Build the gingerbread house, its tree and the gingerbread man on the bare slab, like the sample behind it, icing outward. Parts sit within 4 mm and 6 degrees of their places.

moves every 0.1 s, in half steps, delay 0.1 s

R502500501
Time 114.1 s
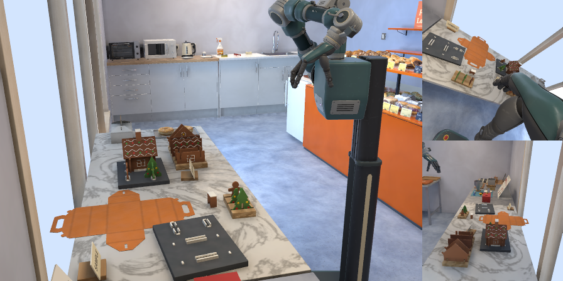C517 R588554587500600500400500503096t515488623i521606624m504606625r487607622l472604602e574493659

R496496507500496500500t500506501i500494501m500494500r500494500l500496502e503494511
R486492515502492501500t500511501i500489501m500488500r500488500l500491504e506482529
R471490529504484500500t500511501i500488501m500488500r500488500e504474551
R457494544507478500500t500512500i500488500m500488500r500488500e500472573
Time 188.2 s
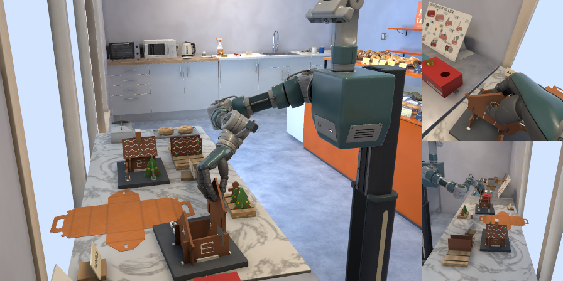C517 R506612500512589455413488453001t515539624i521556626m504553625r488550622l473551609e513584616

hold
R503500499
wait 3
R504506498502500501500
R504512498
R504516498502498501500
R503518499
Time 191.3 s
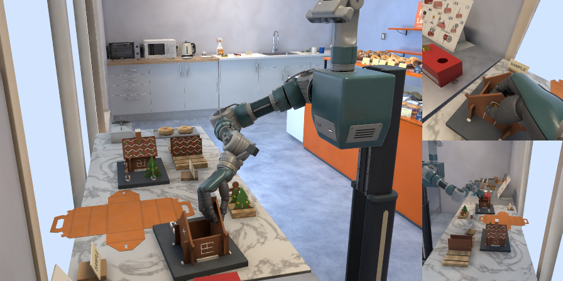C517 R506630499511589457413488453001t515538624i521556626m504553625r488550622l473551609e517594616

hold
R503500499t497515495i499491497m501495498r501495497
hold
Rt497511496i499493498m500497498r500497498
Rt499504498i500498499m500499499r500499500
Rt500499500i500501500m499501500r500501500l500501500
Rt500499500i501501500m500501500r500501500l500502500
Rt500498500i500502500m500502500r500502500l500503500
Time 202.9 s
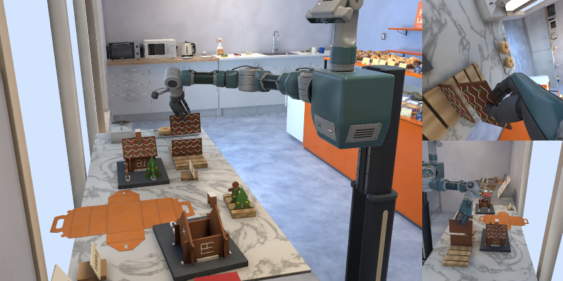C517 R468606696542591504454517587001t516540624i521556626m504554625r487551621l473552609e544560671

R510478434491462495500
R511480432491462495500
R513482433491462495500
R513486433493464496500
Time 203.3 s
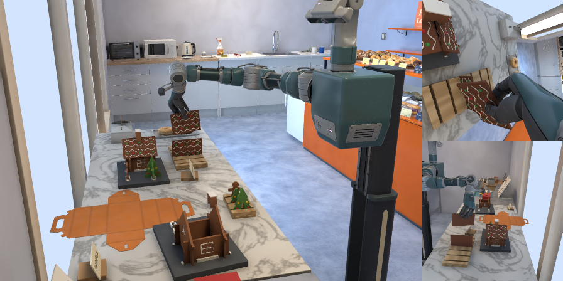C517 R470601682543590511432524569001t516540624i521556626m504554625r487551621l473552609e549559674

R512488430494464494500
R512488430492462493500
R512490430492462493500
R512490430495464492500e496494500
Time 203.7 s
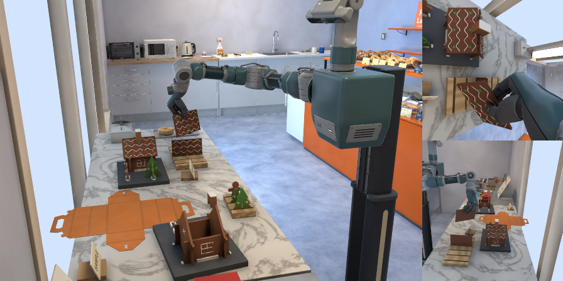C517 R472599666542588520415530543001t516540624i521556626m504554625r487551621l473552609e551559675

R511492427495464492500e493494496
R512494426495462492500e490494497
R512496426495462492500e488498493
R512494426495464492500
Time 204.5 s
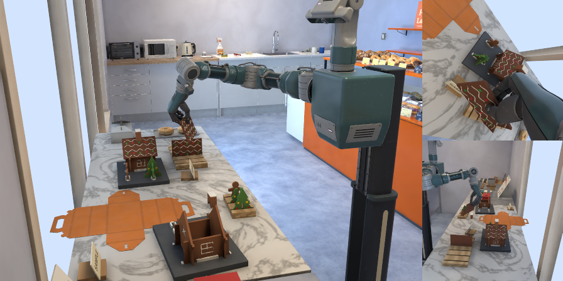C517 R476597638536585537409541494001t516540624i521556626m504554625r487551621l473552609e546558672

R514500422499462490500
R514500422499464490500
R514500422501464491500
R516500421502462492500
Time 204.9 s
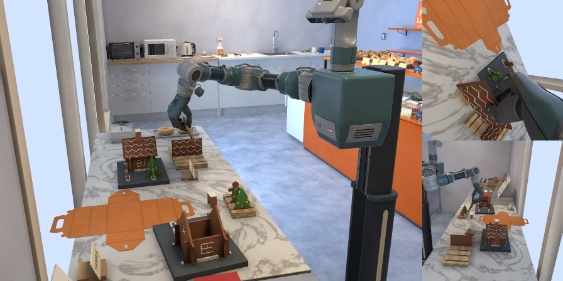C517 R479597620529583548418547467001t516539624i521556626m504554625r487551621l473552609e537559666

R516502421502462492500e467498470
R517504419502462492500
R517502419502464492500
R518504417502464492500
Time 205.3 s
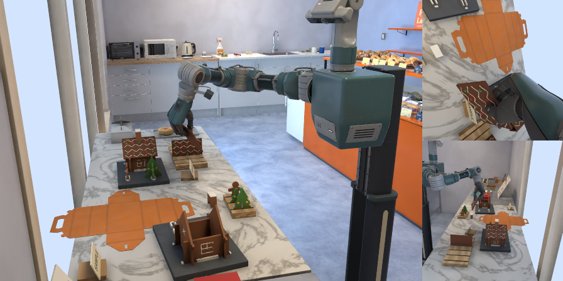C517 R481597606520581555431552449001t516539624i521556626m504554625r487551621l473552609e531559660

R516506416504462493500
R516506416504462493500
R517506414506462494500
R519506415505464496500e463498438
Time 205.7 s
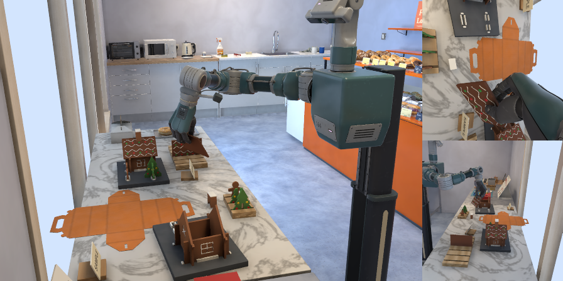C517 R483599586506578562453557433001t516539624i521556626m504554625r487551621l473552609e520560646

R518508413505464496500e465496434
R518508413506462494500
R519510411505462496500
R519512411507462497500
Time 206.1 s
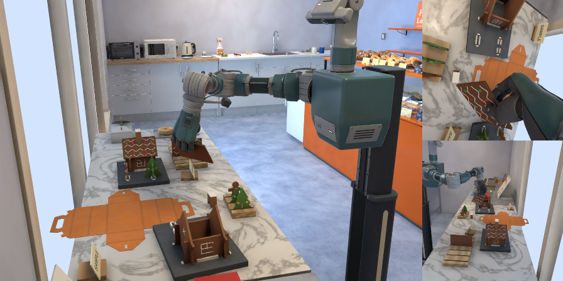C517 R486600570493575565473561426001t516539624i521556626m504554625r487551621l473552609e514560635

R517512410507462497500t498518493i499486494
R519512406507462497500
R519514406508462498500
R520516405507462500500
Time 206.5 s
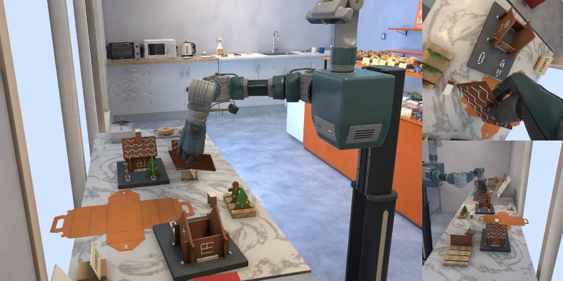C517 R489603548474572564498566425001t515539624i520556626m504554625r487551621l473552609e508561613

R520518405507462500500e494496410
R521520403507462500500
R520520402507462500500
R520524402506464501500
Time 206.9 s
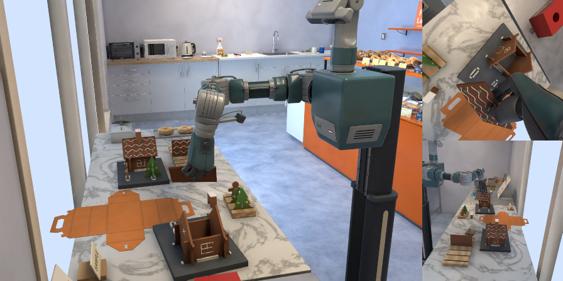C517 R491607530459569560517570431001t515539624i520556626m504554625r487551621l473552609e507561598

R519526406506466501500
R519528418506470501500
R516528435505476503500
R510528457502484501500
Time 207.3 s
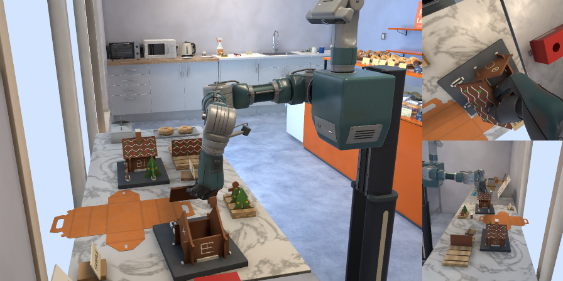C517 R495613508443565551534574442001t515539624i520556626m504554625r487551621l473552609e511563576

R505524477500490500500
R502512492
hold
hold
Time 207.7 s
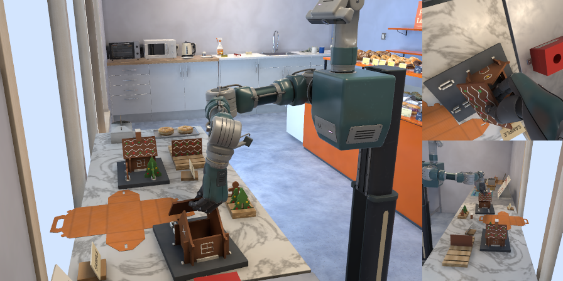C517 R495617503440565547537575445001t515539624i520556626m504554625r487551621l473552609e512565573

hold
hold
R502500501
R501500503502500501500
hold
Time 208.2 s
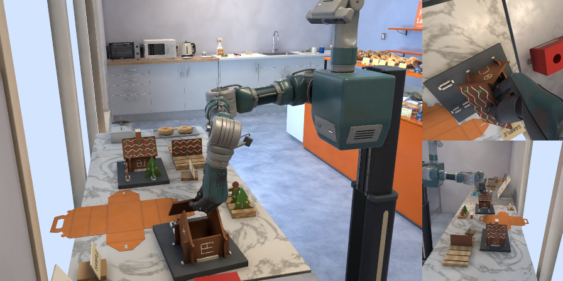C517 R495617504440565547537575445001t515539624i520556626m504554625r487551621l473552609e512565573

hold
hold
R505508496
R508518491499502502500
R509518489
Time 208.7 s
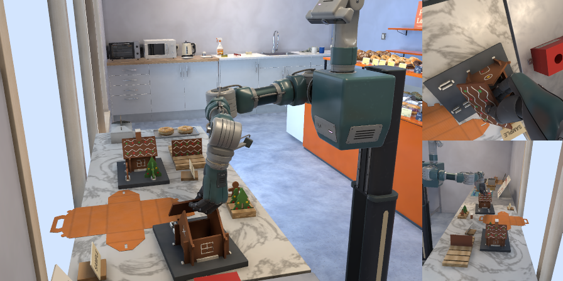C517 R495619503440564548537575445001t515539624i520556626m504554625r487551621l473552609e512565573

R508514491
R506508494
R504506498
R502506501
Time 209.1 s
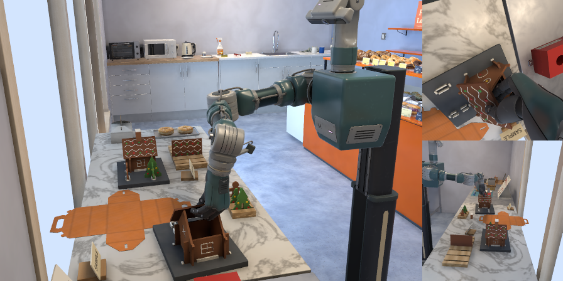C517 R496621502440564548536575445001t515539624i520556626m504554625r487551621l473552609e513567571

R501506503
hold
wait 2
R502500501t499509497i500493498m500499500r500499499
Rt500501500i500499500m500500501r500499500
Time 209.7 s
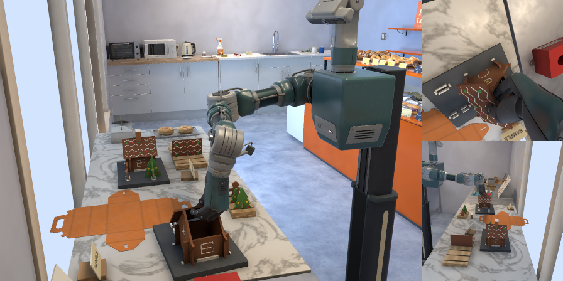C517 R496622502440564548536575444001t515539624i520556626m504554625r487551621l473552609e513568571

Rt500499500i500501500m500501500r500501500l500501500
Rt500499500i500502500m500502500r500502500l500502500
Rt500498499i500502499m500503499r500503500l500503500
Rt500498500i500503500m500503500r500503500l500504500
Rt500493500i500506500m500507500r500511500l500509500
Rr501508500
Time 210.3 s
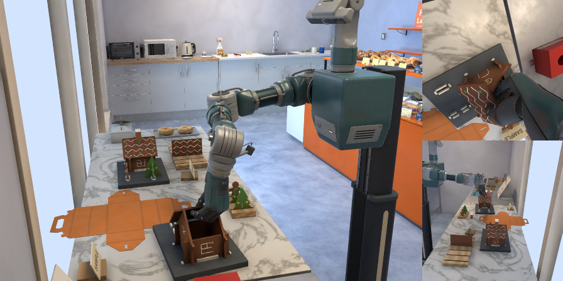C517 R496623502440564548536575444008t515535625i520559626m504558625r487554621l473555609e513568572

Rt500496500r500508500l500507500
Ri501501500r500503500l500505500
hold
hold
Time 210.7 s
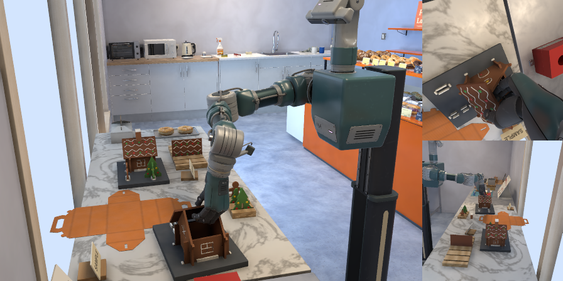C517 R496623502440564548536575444018t515530625i521564626m504563625r487563621l473564609e513568572

hold
hold
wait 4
R505490491
R509480482
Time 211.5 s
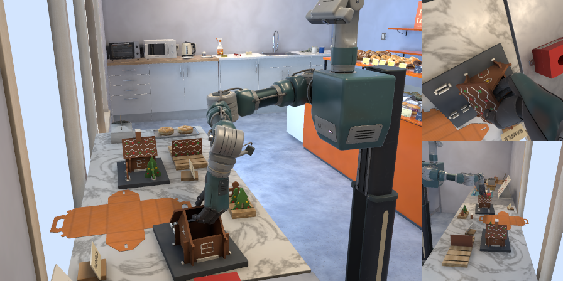C517 R496622502440564548536575444018t515530625i521563626m504563625r487564621l473565609e513568572

R513468471
R515456464e513468463
R511442474e509464473
R506436490e504466486
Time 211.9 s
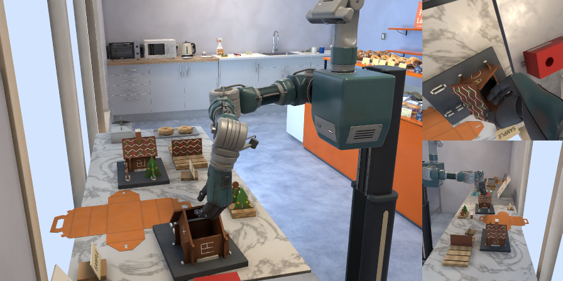C517 R498615496440564548536575445018t515530625i521563626m504563625r487564621l473565609e514564566

R502440501e499466497
R501448503
R502460501e501466498
R502472501e501468498
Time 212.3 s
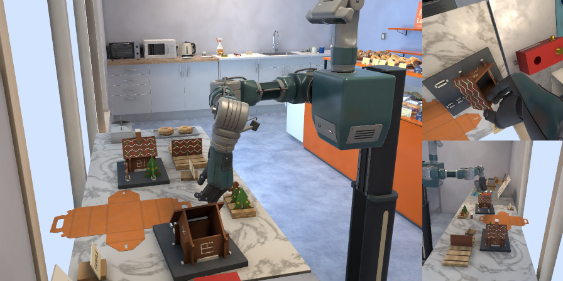C517 R499603495440564548536575444018t515530625i521563626m504563625r487564621l473565609e515557565

R502486501e501480498
hold
hold
hold
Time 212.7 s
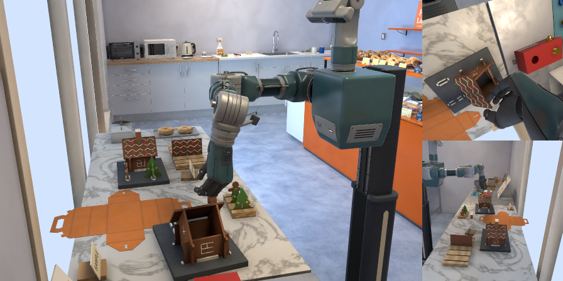C517 R498600495440564548536575445018t515530625i521563626m504563625r487564621l473565609e515552565

hold
B499497500
B498491500
B497484500
B496477500
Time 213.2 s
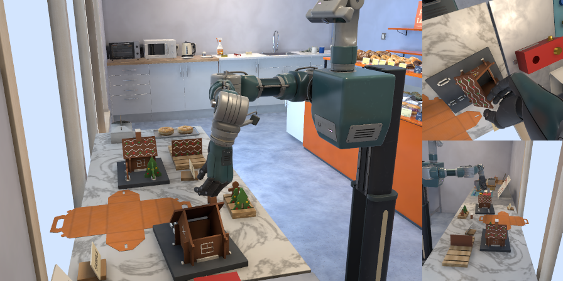C517 R499600497440564548536575445018t515530625i521563626m504563625r487564621l473565609e515552566

B495470500
B494464501
B493459501
B492455501
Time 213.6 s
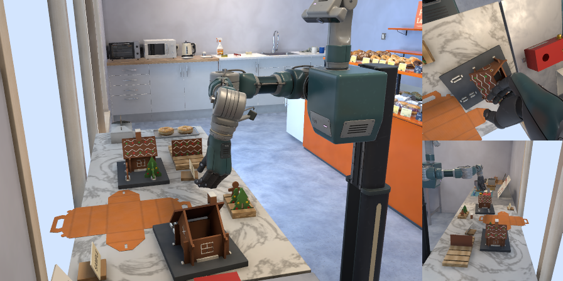C517 R498600513440564548536575445018t515530625i521563626m504563625r487564621l473565609e514552583

B491451500
B490447501
B490443501
B489440501
